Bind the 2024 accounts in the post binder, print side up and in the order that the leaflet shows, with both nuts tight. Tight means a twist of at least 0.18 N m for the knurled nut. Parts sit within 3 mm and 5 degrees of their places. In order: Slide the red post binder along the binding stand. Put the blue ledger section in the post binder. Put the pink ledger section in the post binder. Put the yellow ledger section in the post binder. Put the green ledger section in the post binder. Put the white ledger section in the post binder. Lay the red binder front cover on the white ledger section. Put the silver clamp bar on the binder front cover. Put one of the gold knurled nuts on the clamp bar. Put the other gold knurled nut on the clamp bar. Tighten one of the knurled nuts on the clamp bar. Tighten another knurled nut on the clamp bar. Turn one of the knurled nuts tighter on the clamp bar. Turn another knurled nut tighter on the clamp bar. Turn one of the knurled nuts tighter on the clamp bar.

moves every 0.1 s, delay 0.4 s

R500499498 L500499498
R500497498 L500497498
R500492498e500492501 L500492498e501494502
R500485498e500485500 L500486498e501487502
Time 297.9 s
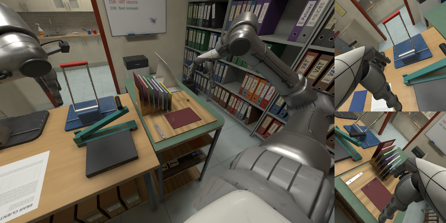C539 R539563385500600500433500574104t509490633i525612635m507613635r489613631e619563331 L405559352500600500567500426104t509510633i525388635m506387635r489387631e378534257 E458539

R500478498e500479500 L501479498e501480502
R500474498e499475501 L501475498e502477502
R500470498e499472502 L500470498e502474502
R500471498e499473502 L500471498e502475502
R500475498e499475501 L500475498e501477502
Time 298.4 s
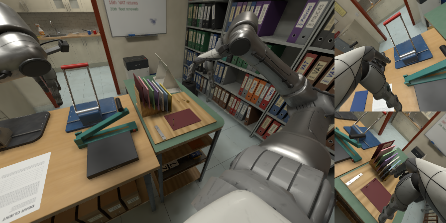C539 R539563385500600500433500574104t509490633i525612635m507613635r489613631e619564331 L405559352500600500567500426104t509510633i525388635m506387635r489387631e378535257 E458539

R500477498e500476500 L500477498e501478502
R500476498e500475501 L500476498e501477502
R500475498e499475501 L500475498e501477502
R500476498e500476501 L500476498e501478502
R500476498e500476500 L500476498e501478502
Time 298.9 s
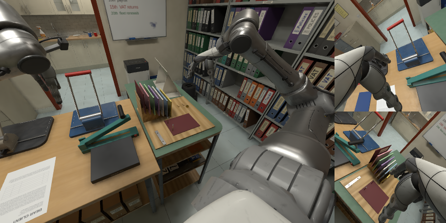C539 R539562385500600500433500574104t509490633i525612635m507613635r489613631e619563331 L405558352500600500567500426104t509510633i525388635m506387635r489387631e378534258 E458539

R500475498e500475501 L500476498e501477502
R500477498e500477500 L500478498e501478501
R500482498e500481499 L500482498e500481501
R500489498e501487499 L500489498e500488501
R500495498
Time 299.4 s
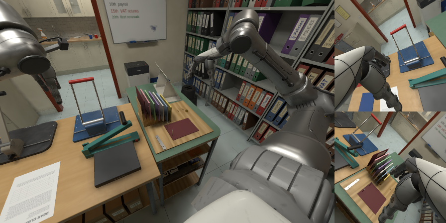C539 R539562385500600500433500574104t509490633i525612635m507613635r489613631e619563331 L405558352500600500567500426104t509510633i525388635m506387635r489387631e378534257 E458539

hold
hold
hold
hold
hold
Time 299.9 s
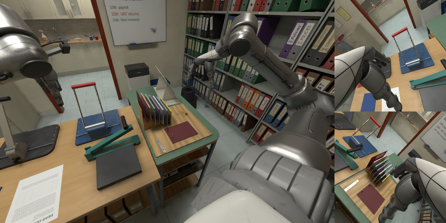C538 R539564385500600500433500574104t509490633i525612635m507613635r489613631e619563331 L405560352500600500567500426104t509510633i525388635m506387635r489387631e378534257 E458539

B499497501
B497492503
B495487505
B494483507
B492479508
B490474510
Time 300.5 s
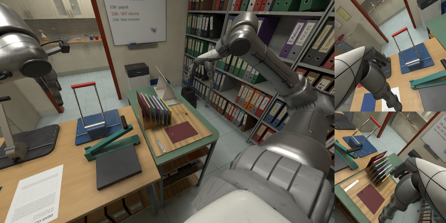C538 R539563385500600500433500574104t509490633i525612635m507613635r489613631e620563331 L405559352500600500567500426104t509510633i525388635m506387635r489387631e378534257 E458539

B489470512
B488466514
B486462515
B485458516
B484455518
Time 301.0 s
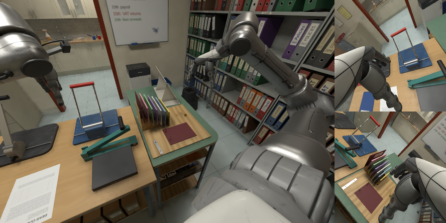C539 R539563385500600500433500574104t509490633i525612635m507613635r489613631e620563331 L405559352500600500567500426104t509510633i525388635m506387635r489387631e379534258 E458539

B483451519
B481448520
B480446521
B480443523
B479440524
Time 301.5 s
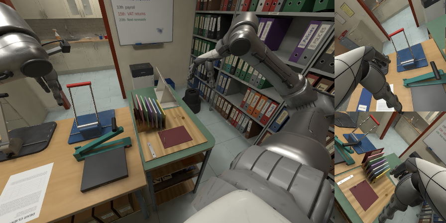C538 R539563385500600500433500574104t509490633i525612635m507613635r489613631e620563331 L405559352500600500567500426104t509510633i525388635m506387635r489387631e379534258 E458539

B478439524
L500499499 B478438524
B478436525
B477434526
B477434526
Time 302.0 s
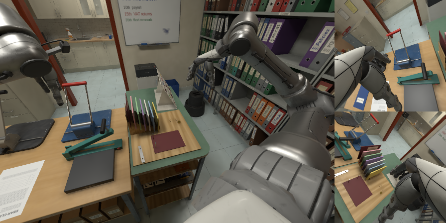C538 R539563385500600500433500574104t509490633i525612635m507613635r489613631e620563331 L405559352500600500567500426104t509510633i525388635m506387635r489387631e378534258 E458539

B477434526
B477435525
B477435525
B477436525
B477436525
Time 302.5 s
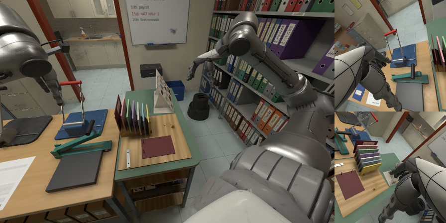C538 R539563385500600500433500574104t509490633i525612635m507613635r489613631e619563331 L405559352500600500567500426104t509510633i525388635m506387635r489387631e378534258 E458539

B478438525
B479440524
B479441523
B480444522
B481446521
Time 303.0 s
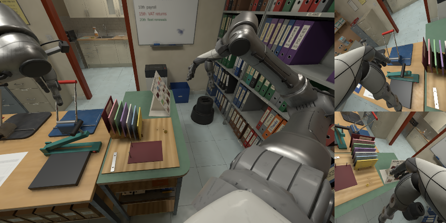C539 R539563385500600500433500574104t509490633i525612635m507613635r489613631e619563331 L405559352500600500567500426104t509510633i525388635m506387635r489387631e378534257 E458539

B482449519
B483453518
B484457517
B485460516
B487463515
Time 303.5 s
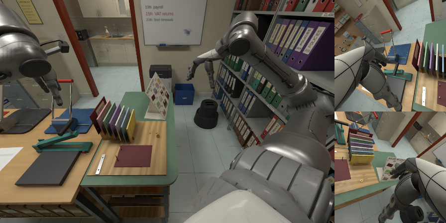C539 R539563385500600500433500574104t509490633i525612635m507613635r489613631e619563331 L405559352500600500567500426104t509510633i525388635m506387635r489387631e378534257 E458539

B489467513
B490472511
B491476509
B492480508
B494485506
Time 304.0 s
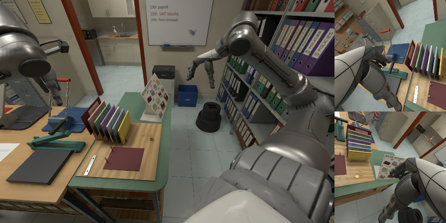C539 R539563385500600500433500574104t509490633i525612635m507613635r489613631e619563331 L404559351500600500567500426104t509510633i525388635m506387635r489387631e377534257 E458539

B496490504
B498494502
B500497502
B500495504
B500490508
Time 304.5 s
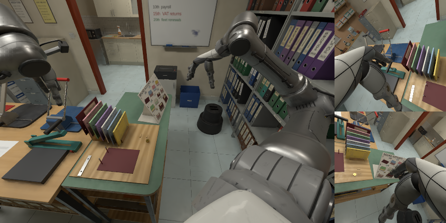C539 R539563385500600500433500574104t509490633i525612635m507613635r489613631e619563331 L404559351500600500567500426104t509510633i525388635m506387635r489387631e377534257 E458539

B500484513
B500478517
B499471521
B500466525
B500461529
